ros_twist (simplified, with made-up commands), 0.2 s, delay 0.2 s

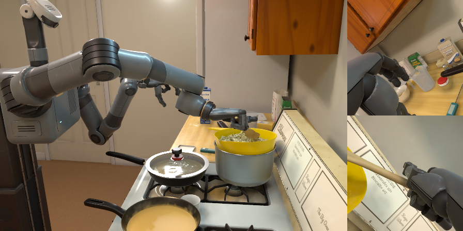R 753 -141 1160, 47 -37 -80, 85 -5 52, 0, tips 57 100 77, 25 45 57, 6 44 53, -14 42 47. L 493 263 1204, 41 24 -88, -75 -46 -48, 65, tips 17 -6 124, 27 -87 124, 6 -88 125, -13 -40 67. Base. Camera 568 -1065 1507, -5 96 -28, 100 4 -3

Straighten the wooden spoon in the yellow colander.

right_twist: {linear: {x: -0.002, y: -0.003, z: -0.004}, angular: {x: 0.04, y: 0.02, z: -0.01}}
right_gripper: {position: 0.000}
right_thumb: {thumb_x: 0.000, thumb_y: 0.000, thumb_z: 0.000}
right_index: {index_x: 0.000, index_y: 0.000, index_z: 0.000}
right_middle: {middle_x: 0.000, middle_y: 0.000, middle_z: 0.000}
right_ring: {ring_x: 0.000, ring_y: 0.000, ring_z: 0.000}
left_twist: {linear: {x: 0.000, y: 0.000, z: 0.000}, angular: {x: 0.00, y: 0.00, z: 0.00}}
left_gripper: {position: 0.065}
left_thumb: {thumb_x: 0.000, thumb_y: 0.000, thumb_z: 0.000}
left_index: {index_x: 0.000, index_y: 0.000, index_z: 0.000}
left_middle: {middle_x: 0.000, middle_y: 0.000, middle_z: 0.000}
left_ring: {ring_x: 0.000, ring_y: 0.000, ring_z: 0.000}
cmd_vel: {linear: {x: 0.000, y: 0.000}, angular: {z: 0.00}}
